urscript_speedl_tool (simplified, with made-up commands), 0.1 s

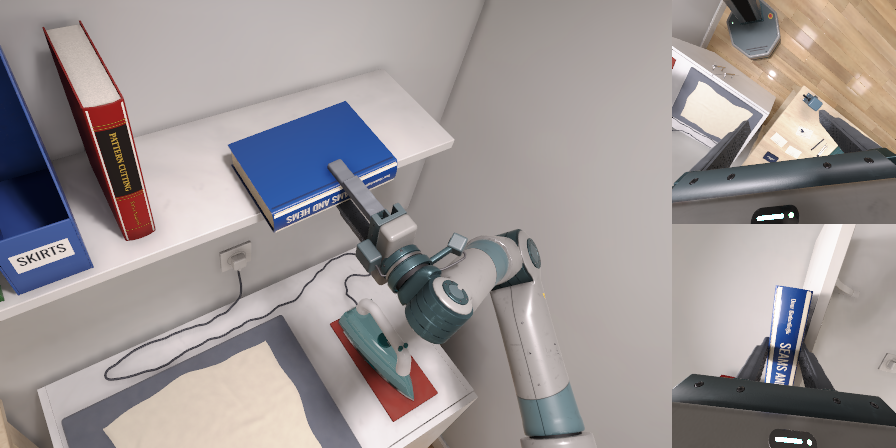R 77 585 549, -53 0 85, 8 100 5, 50. L -131 652 -199, 0 100 0, -22 0 -97, 128. Camera 2132, 10 78 62, 99 -13 0

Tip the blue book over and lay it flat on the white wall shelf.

right: speedl(in_tool([0.007, 0.025, -0.002, -0.01, 0.01, 0.19]), a=5)
right: rq_move(176)
left: speedl(in_tool([-0.001, 0.003, 0.001, 0.00, 0.00, 0.00]), a=5)
left: rq_move(0)
